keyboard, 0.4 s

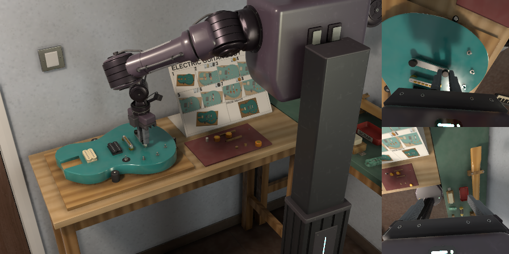R 487 636 1672, 0 100 0, 93 0 37, 110. L -206 948 1458, 0 100 0, 66 0 -75, 17. Base. Camera 1045, -2 52 85, 100 3 0

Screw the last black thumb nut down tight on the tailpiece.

L> d1 e48 x17
